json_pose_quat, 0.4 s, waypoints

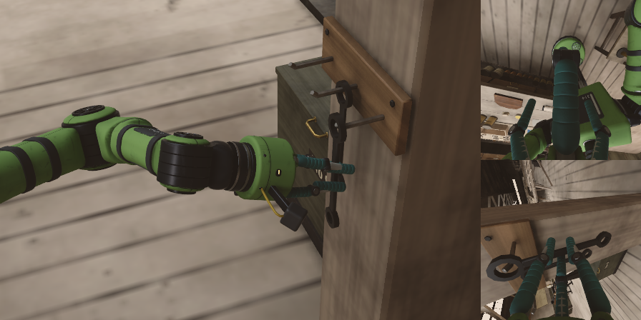R 398 -661 1294, 65 -66 -37, -58 -12 -80, 22. L 349 -26 1429, 0 0 -100, 0 -100 0, 102. Camera -316 -883 1940, 68 36 -64, 43 -90 -4
{"right": {"position": [0.398, -0.661, 1.294], "rotation": [0.072, -0.503, 0.659, -0.555], "gripper": 0.022}, "left": {"position": [0.349, -0.026, 1.429], "rotation": [0.000, -1.000, 0.000, 0.000], "gripper": 0.102}}

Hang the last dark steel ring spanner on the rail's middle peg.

{"right": {"position": [0.397, -0.611, 1.295], "rotation": [0.073, -0.503, 0.659, -0.554], "gripper": 0.000}, "left": {"position": [0.349, -0.025, 1.429]}}
